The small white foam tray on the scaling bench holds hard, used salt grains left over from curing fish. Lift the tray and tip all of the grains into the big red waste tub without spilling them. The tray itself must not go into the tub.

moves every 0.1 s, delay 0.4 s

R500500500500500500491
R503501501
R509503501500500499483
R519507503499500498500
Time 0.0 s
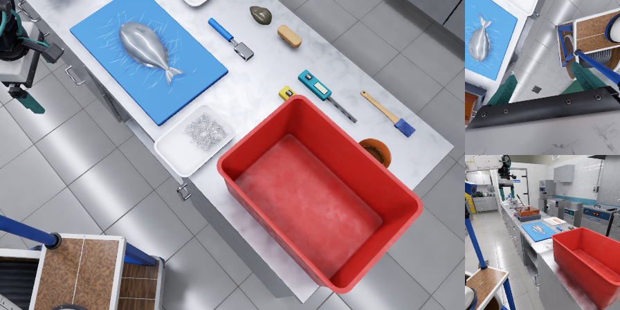C570 R403676354500600500495500400110

R529511505498500498474
R538515507498501497500
R543518507498501496492
R545522508496499496500
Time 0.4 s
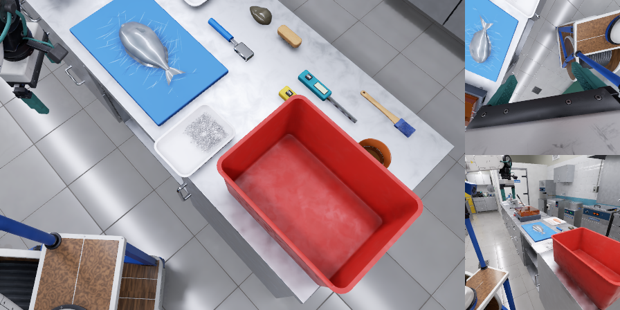C570 R406677354501600500495500400102

R544524508495498495491
R541528509495497495500
R538531510495495496491
R535535511493494497500
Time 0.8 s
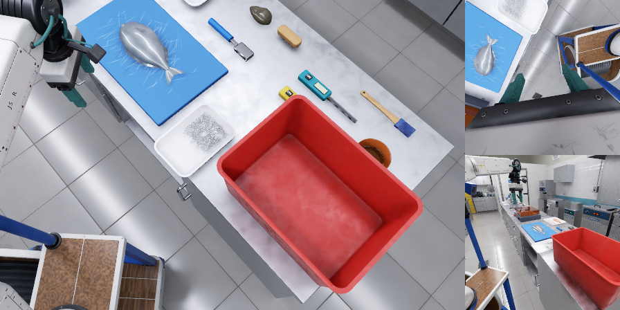C570 R424685357505600496494496400076

R531537512493493497492
R527540513493491497500
R522541513492490497491
R519544515491489498500
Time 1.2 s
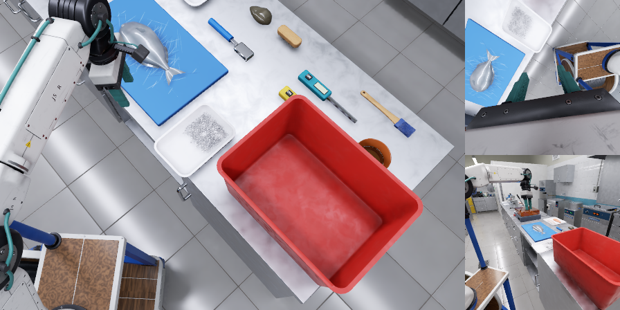C570 R442698361511599488500488401058

R514545515491489498492
R510546515491488498500
R506545516491487499491
R502546516491486500500
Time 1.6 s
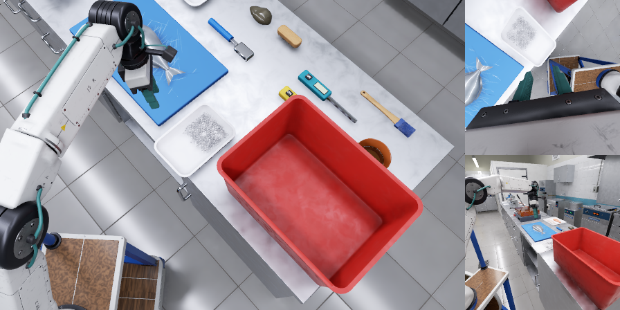C570 R453716367517596478513475404041

R498546516491485499500
R495545516492485499500
R492544515492486500500
R492539514492486500500
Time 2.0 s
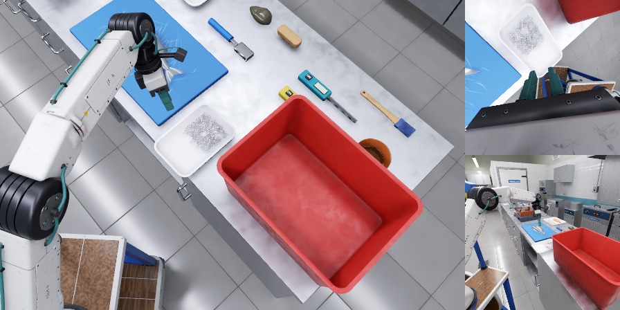C570 R457737374524592468530462413024

R491534512493487500500
R492526509495491500500
R495517505496494500500
R497508503498496500500
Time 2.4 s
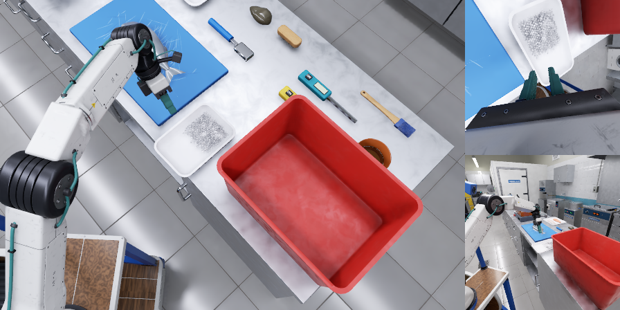C570 R455757381532587462549451428024

R498503501
hold
hold
R501500499
